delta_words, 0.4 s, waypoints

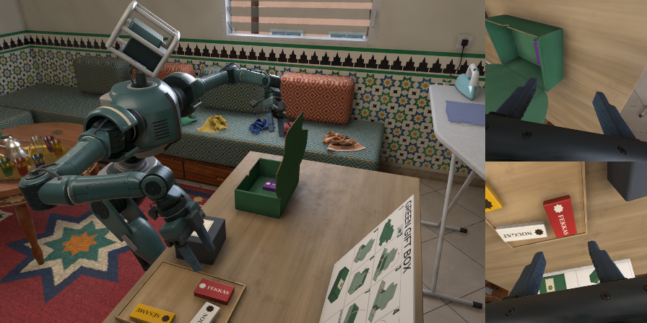R -106 603 664, 43 89 -16, 35 0 94, 61. L 122 582 1344, 7 76 -64, 50 53 68, 80. Base. Camera 725, -1 47 88, 100 2 0

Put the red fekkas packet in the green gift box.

R right 2 down 95 near 2 L right 0 B500500500
